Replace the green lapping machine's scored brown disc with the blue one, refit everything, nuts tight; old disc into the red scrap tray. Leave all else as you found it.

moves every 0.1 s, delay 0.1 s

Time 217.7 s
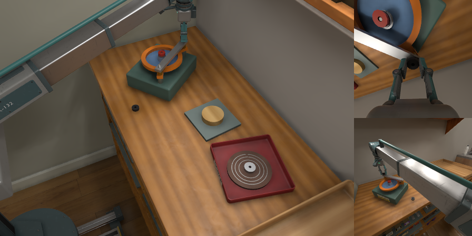C548 R507686534500600500509500600029e489633519

R500502500500574500500
R500502500500574500500
R500502500500574500500
R500502500500574500500
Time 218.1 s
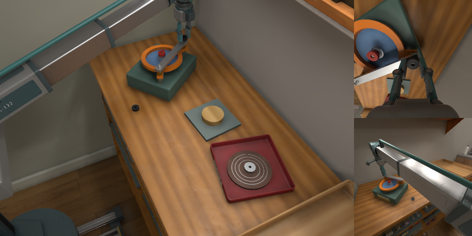C548 R507686534500600500584500555029e489633519

R500502500500574500500
R500502500500574500500
R500501500500574500500
R500501500500575500500
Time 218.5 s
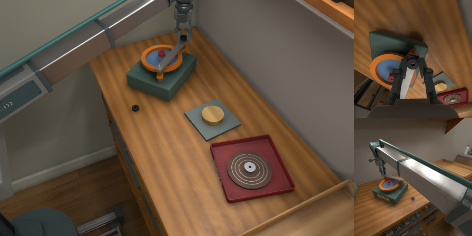C548 R507686534500600501595500469029e489633518

R500502500499575500500
R500502500499574500500
R500502500500574500500
R500502500500574500500
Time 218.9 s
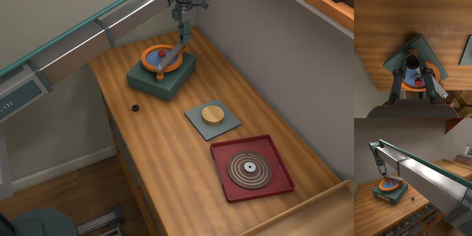C548 R507686534500600500534500406029e489633518

R500502500500574500500
R500502500500574500500
R500502500500574500500
R500502500500574500500
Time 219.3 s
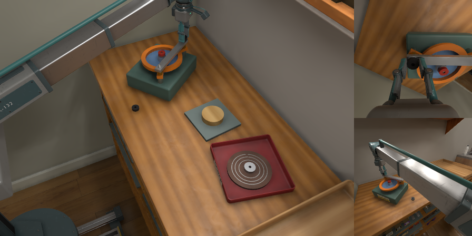C548 R507686534501600500438500421029e488633518

R500502500500574501500
R500502500500574501500
R500502500500574500500
R500502500500574500500
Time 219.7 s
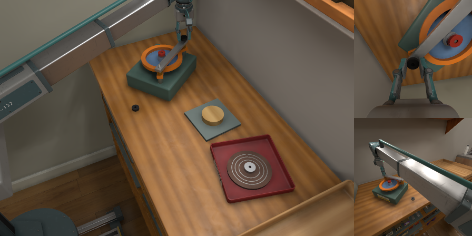C548 R507686534500600500401500488029e488633519

R500502500500570501500
R500502500500551501500
R500502500500529500510
R500501500500510501509
